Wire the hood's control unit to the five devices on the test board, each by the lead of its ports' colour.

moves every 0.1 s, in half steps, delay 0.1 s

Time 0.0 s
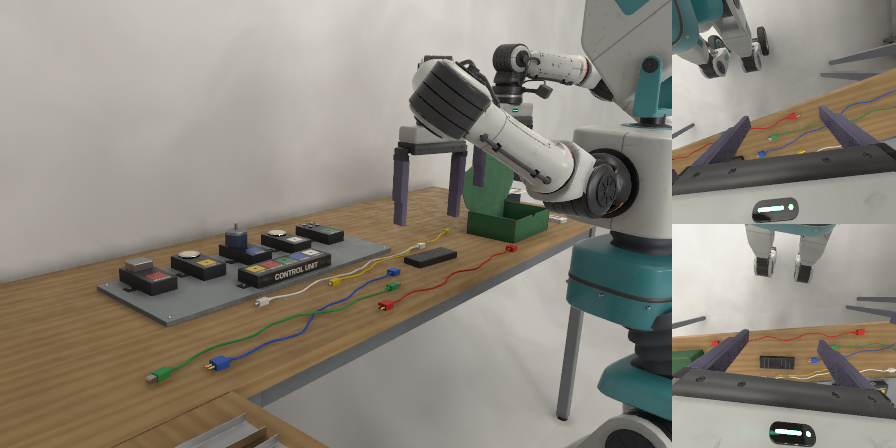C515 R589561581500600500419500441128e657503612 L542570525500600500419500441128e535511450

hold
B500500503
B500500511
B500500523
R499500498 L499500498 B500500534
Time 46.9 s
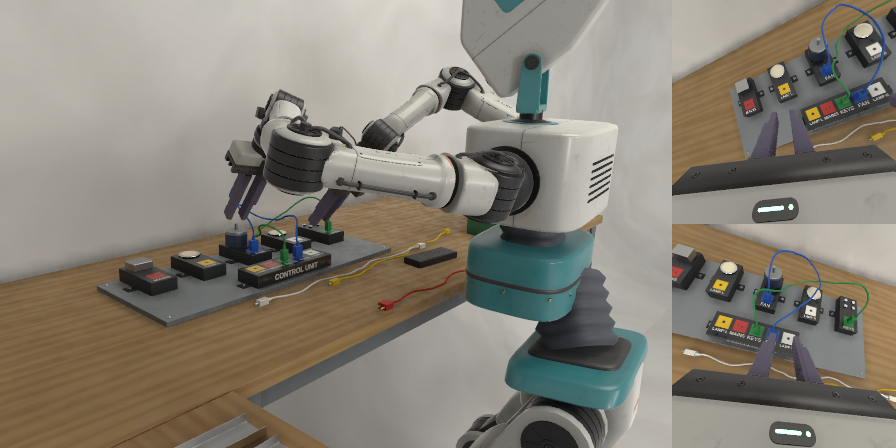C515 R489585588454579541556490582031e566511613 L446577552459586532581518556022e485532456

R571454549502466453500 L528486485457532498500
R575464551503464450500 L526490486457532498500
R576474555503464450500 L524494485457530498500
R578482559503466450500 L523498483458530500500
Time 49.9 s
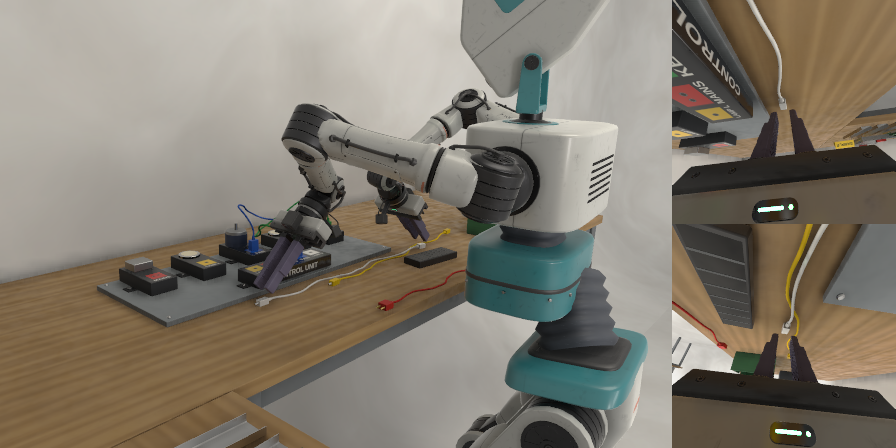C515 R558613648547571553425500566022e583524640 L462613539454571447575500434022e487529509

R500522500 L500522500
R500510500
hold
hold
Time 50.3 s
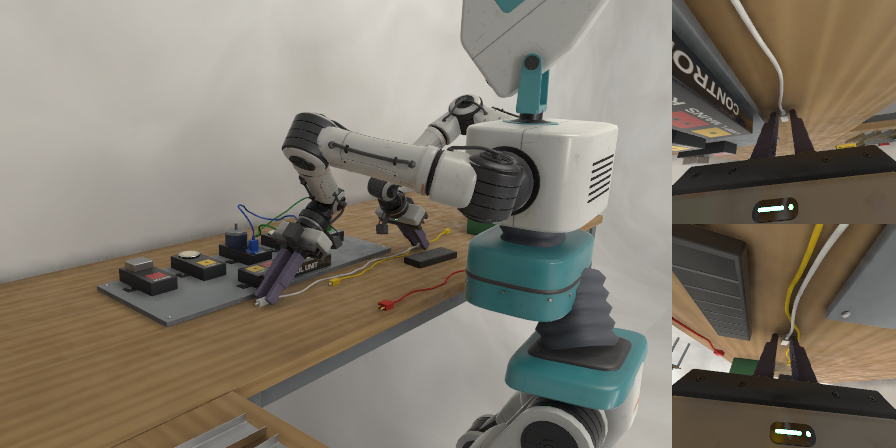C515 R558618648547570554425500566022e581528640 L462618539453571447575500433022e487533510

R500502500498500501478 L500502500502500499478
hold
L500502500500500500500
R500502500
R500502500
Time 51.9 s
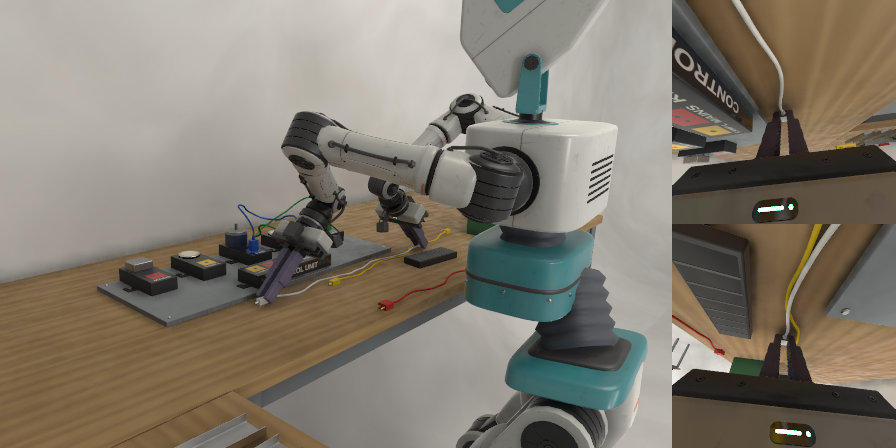C515 R558617647546571553425500566012e582526640 L462617539453571447575500433012e487532510

R488430492495506509500e524454500 L506426508511492499500
R485414492494508511500e532446498 L510410511515490500500
R481402487492508517500e539446499 L511396515521484501500
R475398485491510519500e540450497 L514390520523482502500e516436473
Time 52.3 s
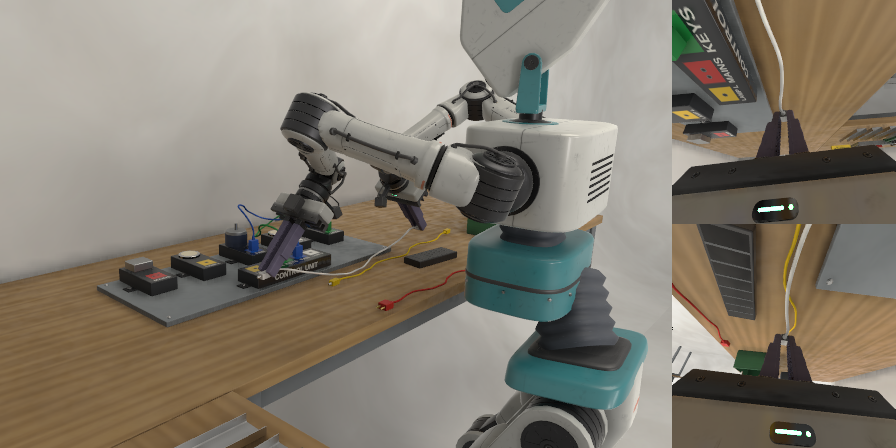C515 R555599646542577548428496569012e591514641 L464599541457576452579507439012e487519502

R468396484490512522500e535454495 L517390527527480501500e527424478
R461398483491514524500e529460491 L520394533531476501500e527434478
R449404480489516529500e521464488 L523400540534474502500e522452481
R439412478488516532500 L525410548538472502500e513472485
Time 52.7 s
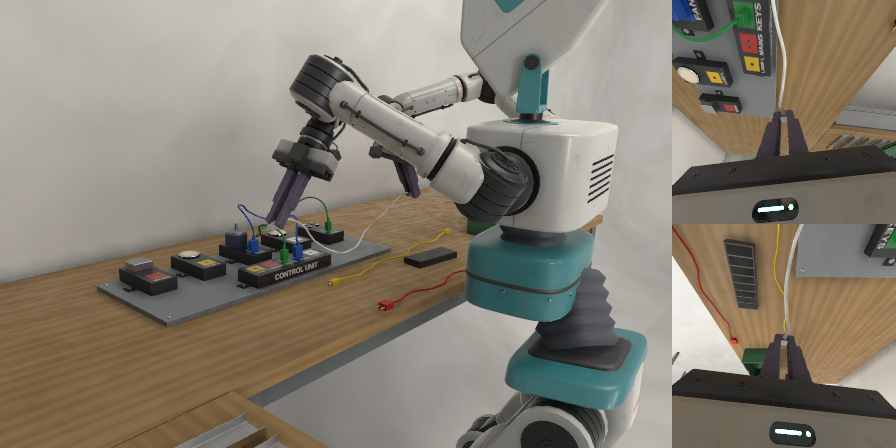C515 R547576642531587539436489576012e597504639 L468574548463586464588520457012e493505497

R425424476487518535500 L527426558543468502500
R412438472485520538500 L530442563543468502500
R401454471484522541500 L532460569546468503500
R392470471485522544500 L533476575547466502500
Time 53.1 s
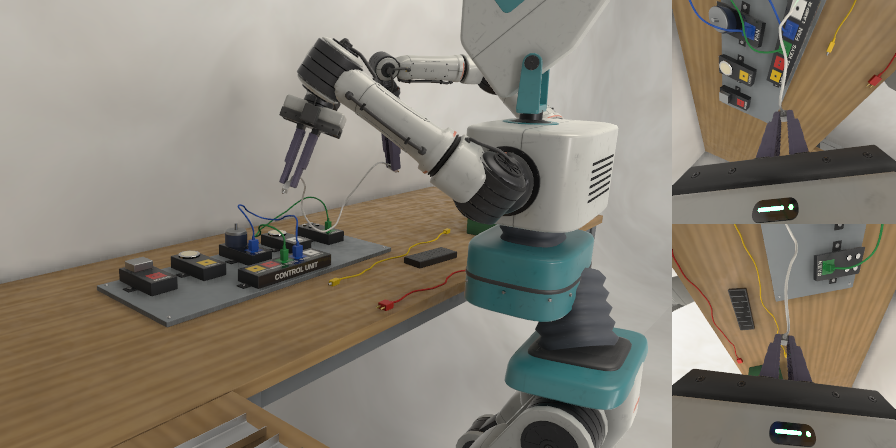C515 R533561637513595527450483585012e597501636 L473560559467593482594530483012e495502496

R385486470486522546500 L529492577547466502500
R381502472484522547500 L529504577547466502500
R383518475482524546500e485520505 L526518574547466502500
R386532478483524548500e490524511 L521530569547466502500
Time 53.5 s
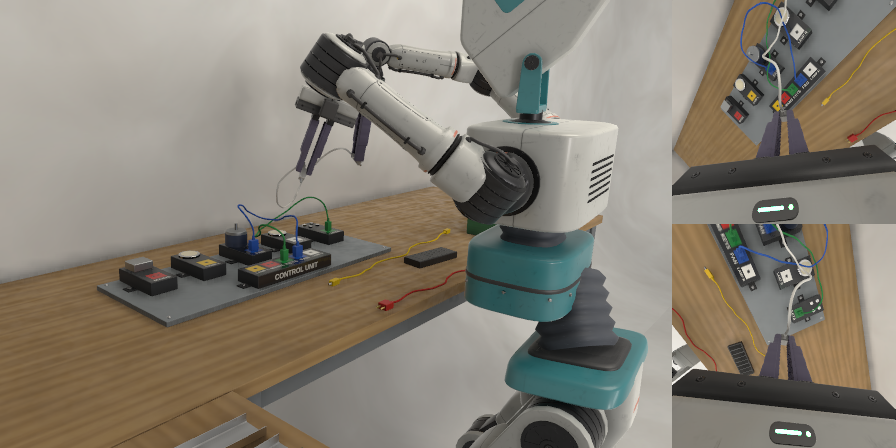C515 R507557630484598515472481594012e591503634 L480557576467594507593532520012e496501497

R395550483484522547500e496534520 L514546564547466502500
R406564487484522547500 L507558558547466502500
R418576490485522544500 L501574550546466503500
R432584492485518540500 L499584540544468504500
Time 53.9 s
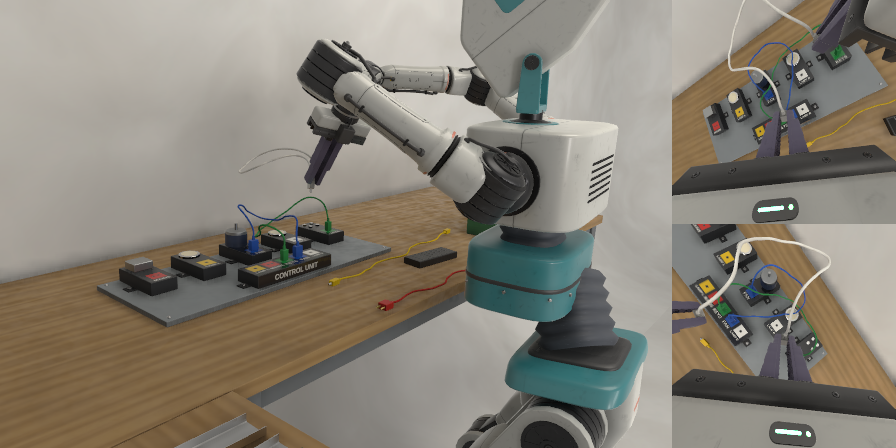C515 R482569626450586508498489599012e588512638 L484569592458585533580518556012e493505498

R450582492489514534500 L499582531538474502500e488530521
R464574495492512526500 L498572525531480501500
R478554495493508519500 L499552516521486501500
R489536496496504511500 L497532508512492503500
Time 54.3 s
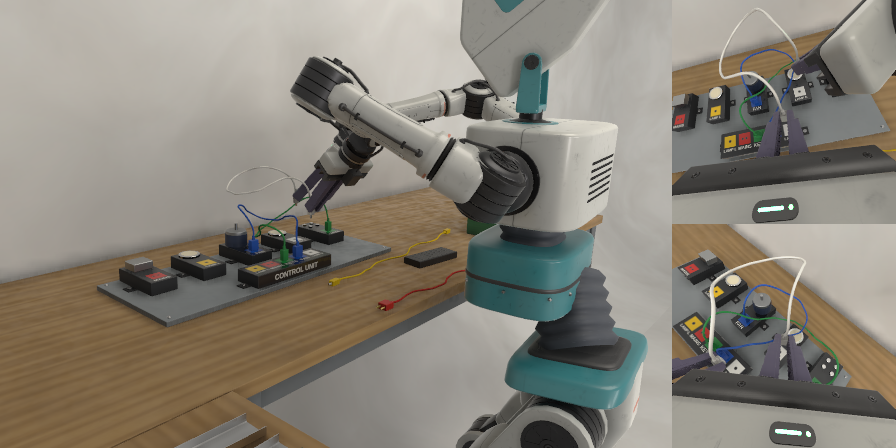C515 R472584624434574509510498599012e587519641 L483584598450574544569504572012e491511502

R496518500498502505500 L497514504505496502500
R498508501 L500506500503498501500
hold
L500500500
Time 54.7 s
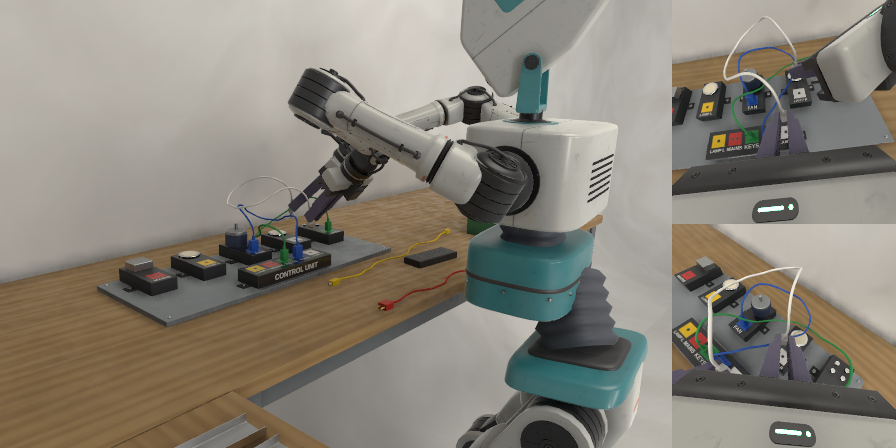C515 R470589624430571508512501599012e586522641 L483589599447571547566500575012e490514504

hold
hold
hold
R500500500501500502500
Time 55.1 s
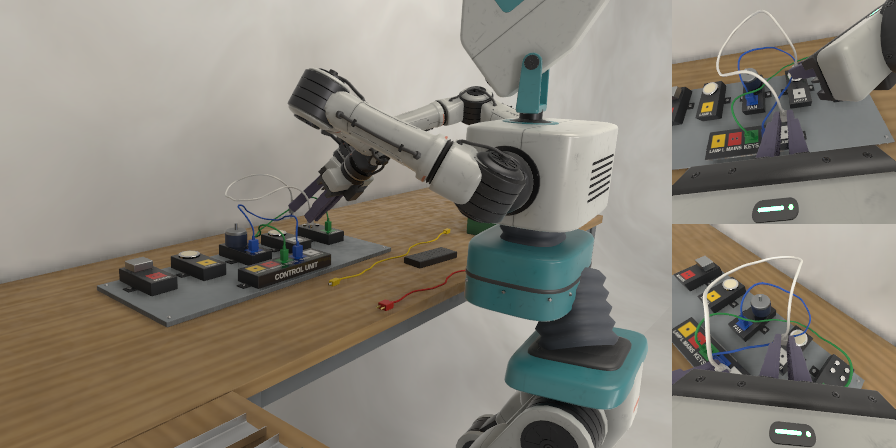C515 R470589624430571508512500599012e586522641 L483589599447571547566500575012e490514504

hold
L498500501
hold
hold
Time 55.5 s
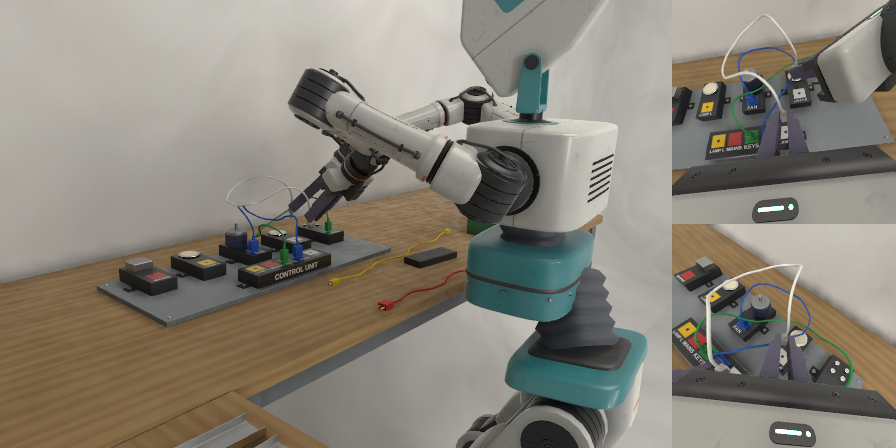C515 R470589624429570509512500599012e586522642 L483589600447571547566500575012e490514504

hold
hold
hold
R503510501 L501510497
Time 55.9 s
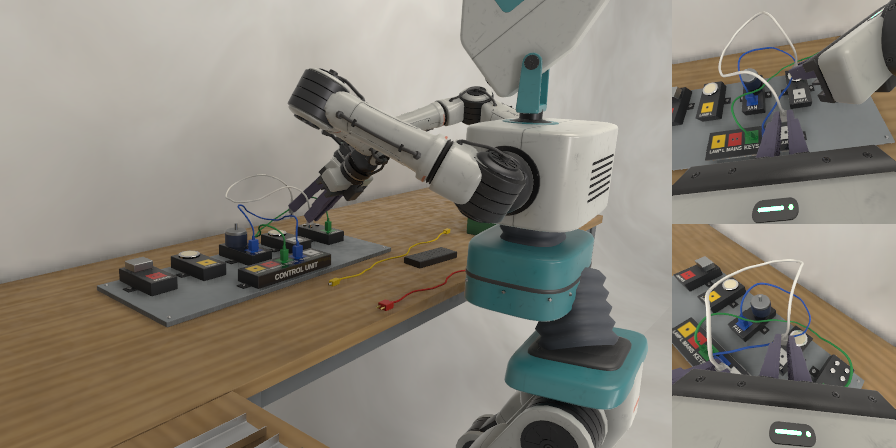C515 R470589624429570509512500599012e586522642 L483589600447571547566500575012e490514504

R505524502 L502522495
R509538505501500497500 L503536492
R509544505e499512503 L502544490e496518506
R508542503e496514502 L501542493e497516508
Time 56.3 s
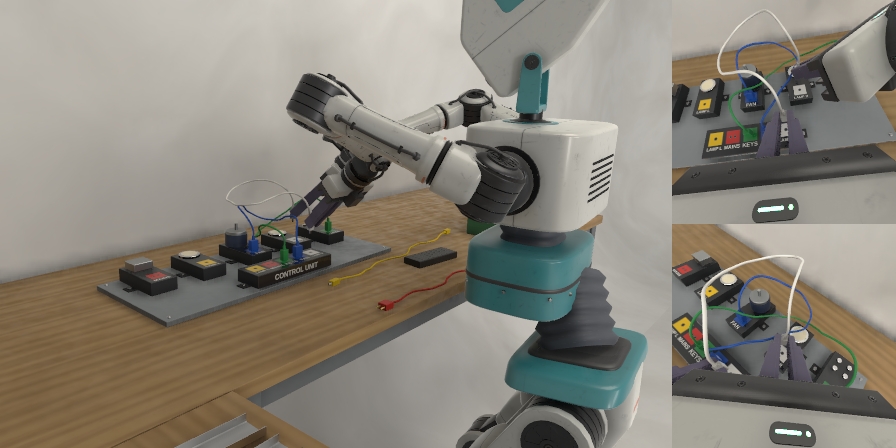C515 R471595625430571509512500599012e586525642 L483595598447571547566500575012e489517505

R504536500e497516504 L501536497
R501524502e496512502 L502526499
R500516500 L500518500
R500514500 L499512498
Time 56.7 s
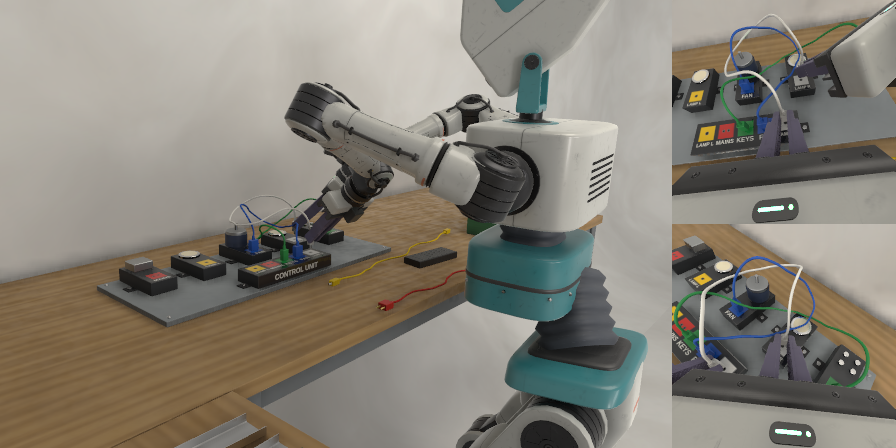C515 R472602625430571509512500599012e585527643 L484602598447571547566500575012e488520506

R500512500 L500510500
R500510500 L500510500499498498500
R502508499 L502508499
R503510501 L501512497
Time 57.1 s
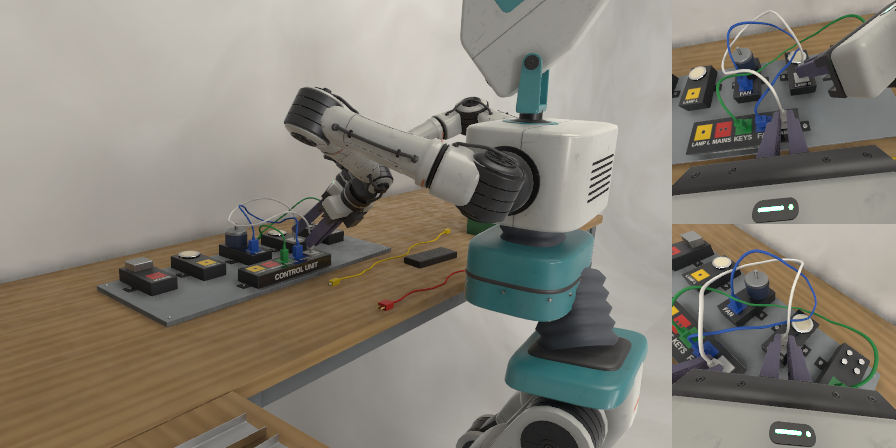C515 R472604625430571509512500599012e585529643 L484604597447571546566500575012e488522507

R503514501499500498500 L503516496
R504524500498500496500 L503524496496500497500
R506536499498500492500 L505530496496500495500
R511548499498500490500 L506538495495502494500
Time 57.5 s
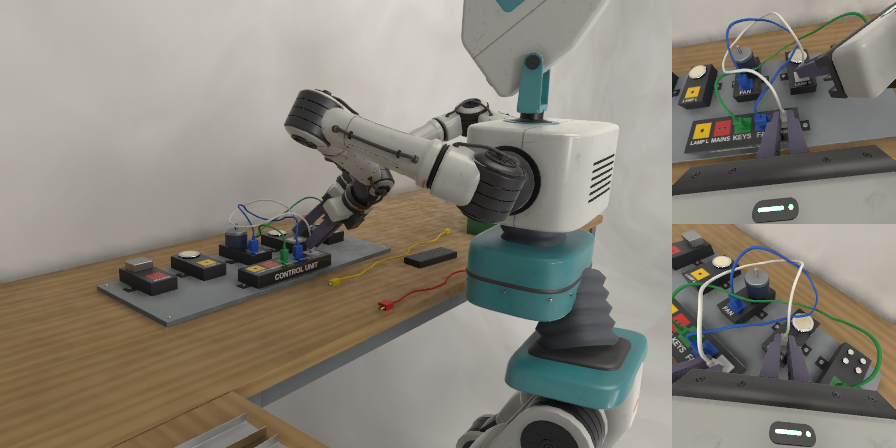C515 R472605625429570509512500599012e585531643 L484605597446570547566500575012e488523508

R513554499499500487500 L506546493491502491500
R513554499 L506538493491500491500
L506540493
hold
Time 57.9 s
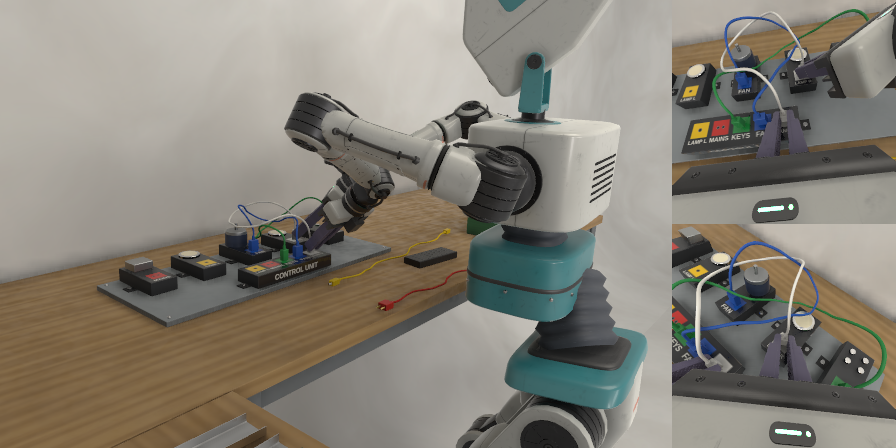C515 R472607625430570509512499599012e584532643 L484606597446570547566500575012e487524508

hold
R511536499498500490500 L505530496494500492500
R506524499498500492500e496494495 L503520496495500494500
R504510498499500494500 L502508499496500495500
R502496499498500496500 L502498499496500497500e504486500
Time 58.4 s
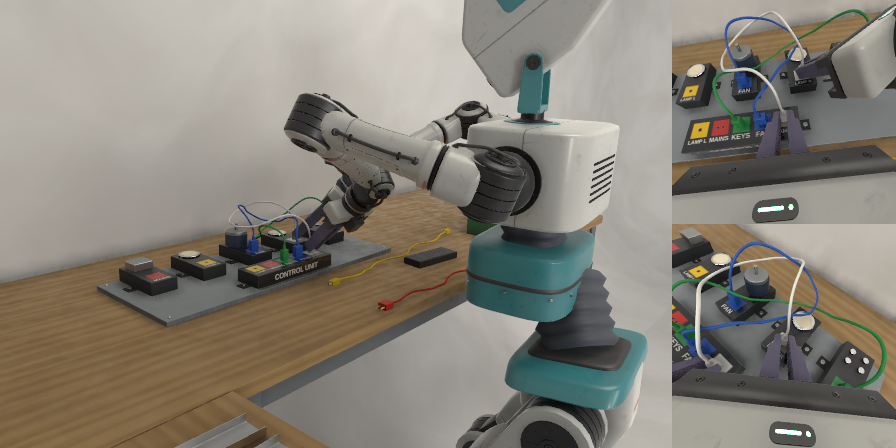C515 R472607625430570509512500599012e585531643 L484606597446570547566500575012e488524507

R500494500499500498500 L500496500
hold
hold
R502494499501500502510 L502496499500500500510
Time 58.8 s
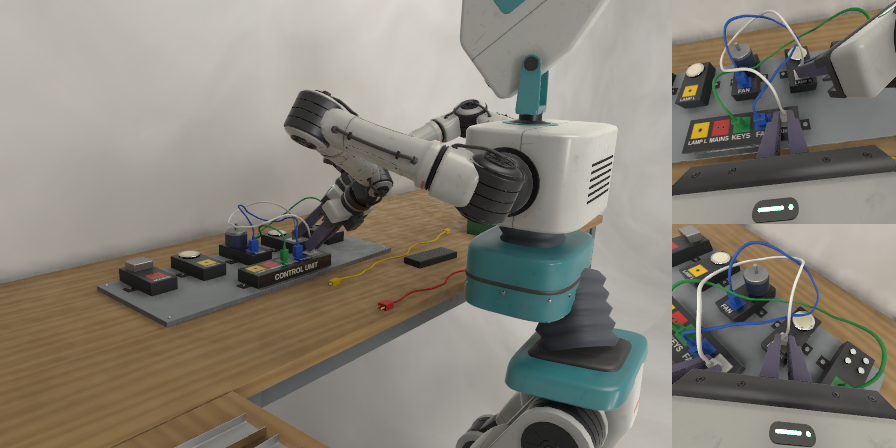C515 R472607625431572508512500599012e585530643 L484606597447571546566500575012e488523507

hold
hold
hold
hold
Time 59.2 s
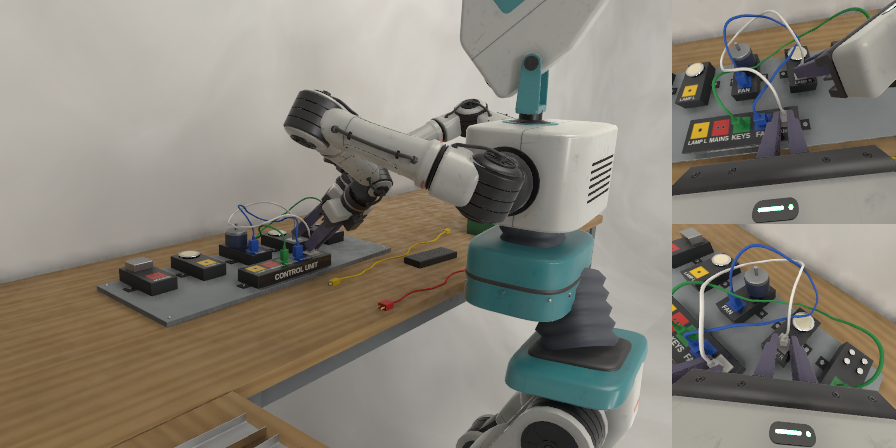C515 R472606625430571509512500599022e585530643 L484606597447571546566500575020e488523507

hold
R504496500 L501494497
R511482499 L507484492
R523464498499500498500 L516468486498502501500
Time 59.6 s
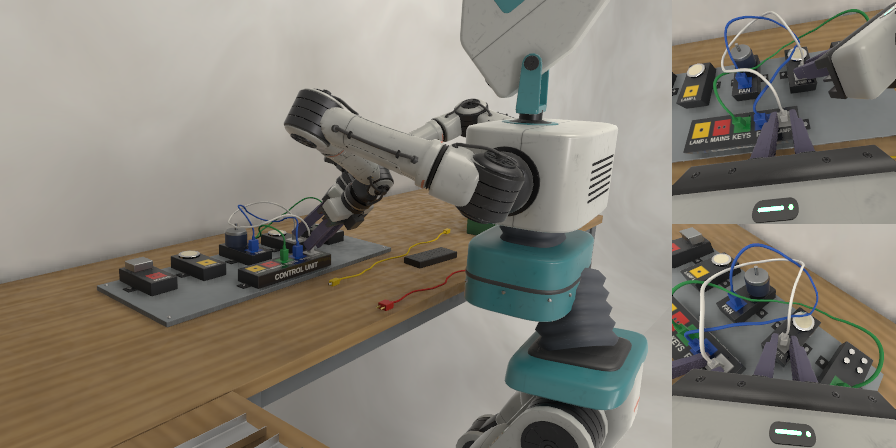C515 R472606625430571509512500599022e585530643 L484605597447571546566500575022e488522507

R539448499502498495500 L522452481496504500500
R554432506503494488500e545442506 L527438478489508496500
R568424514506490480500 L530430479480512494500
R584426525511484471504 L528430480471518496504
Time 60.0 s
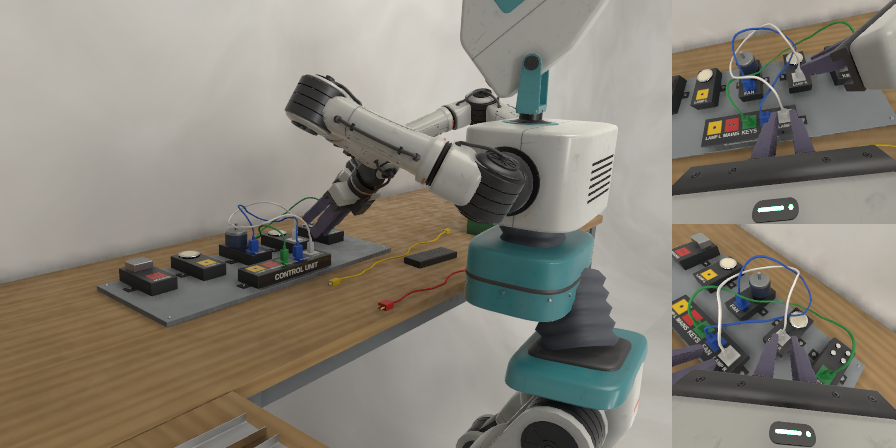C515 R483592626435575508509497600022e596518645 L490593593451575544570503572022e490512501

R595434533515478460500 L525436482463524495500
R600444539518476454500 L523446483457528493500
R605456546519474451500 L523456483455530492500
R611468554520472449500 L520468482453532493500
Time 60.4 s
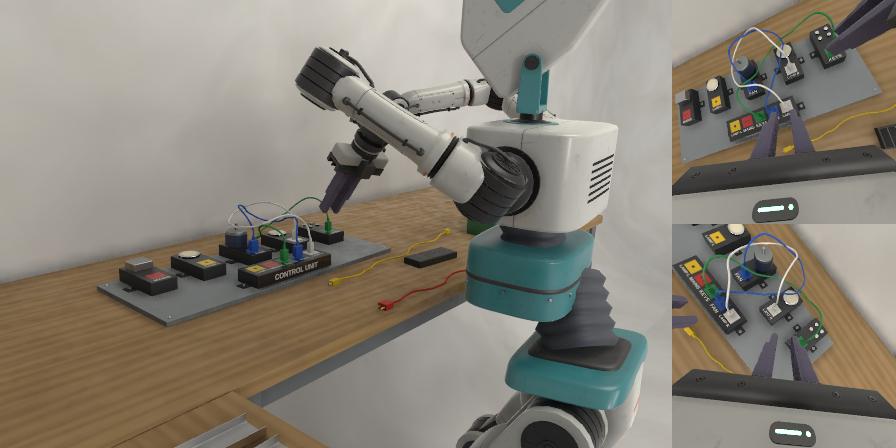C515 R501579633454588509493486599026e604511646 L494580589459586532580517557026e494505500

R615478557520472449500 L518476481454534495500
R615490561520472449500e515480493 L514486478454534495500
R614500566522472448500e513482494 L511492477454532495500
R613510567522472448500e510492498 L509500476454532495500
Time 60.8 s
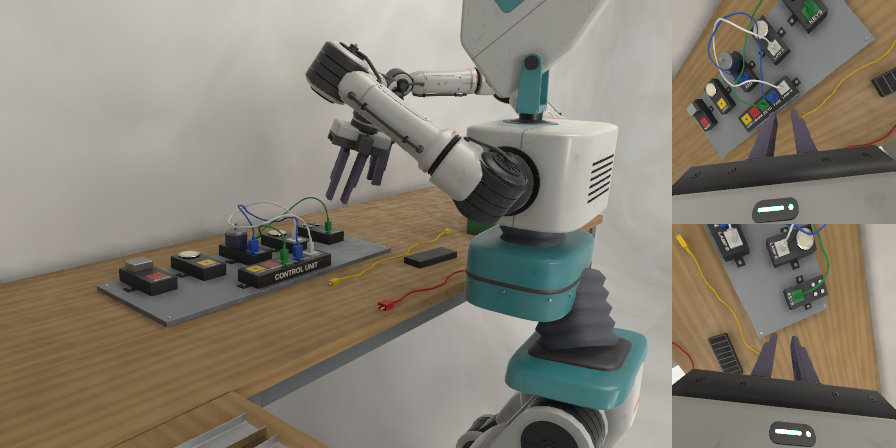C515 R526574645486598517466479591026e609507645 L498574585469595508592528527026e498503508

R611520568522474448500e510500502 L506510475454534495500
R605532570521474450500e509506505 L503520474454532495500
R598546569520474453500e508510507 L502530477454532495500
R592560565518476454500 L501544478453532493500e529524557
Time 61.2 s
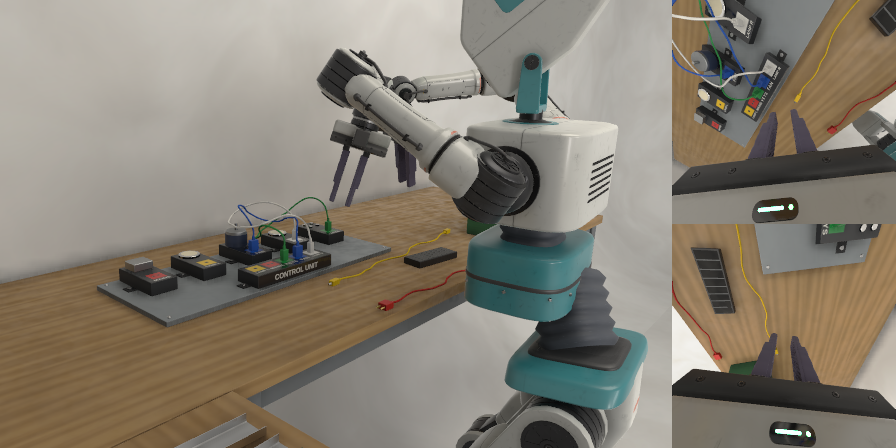C515 R552579662520591536437484576026e613507646 L500577578472593478596527489026e503508522

R584568562518478458500 L497558479455532494500e533524557
R575576562516482464500e503548525 L493570481458530495500
R568578561513484472500e510566531 L492580484459528497500
R560574558510488480500e520566528 L494584487463526497500
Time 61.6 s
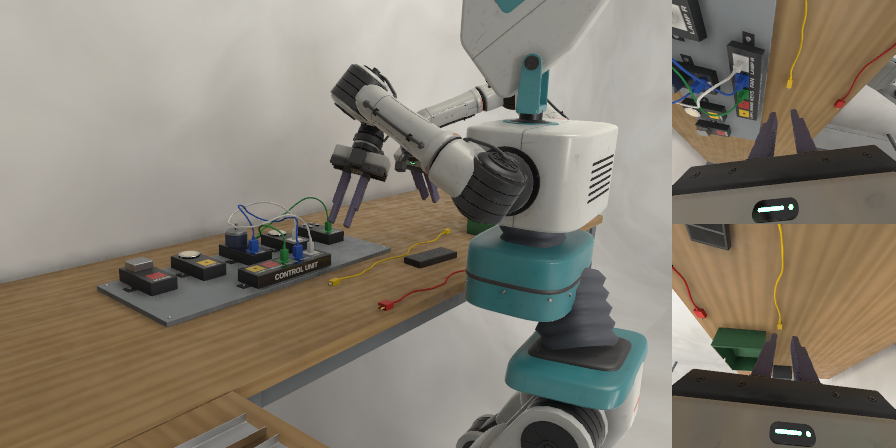C515 R569593674537578550424495565026e614513649 L500588574468584457591515462026e508513532

R551560553508494488500e529562524 L496578491471522498500
R537542542504498494500e527544516 L495560494478516499500
R525528530501498497500e522528510 L496542495487510500500e506544517
R513514518e516520506 L497524499494506501500
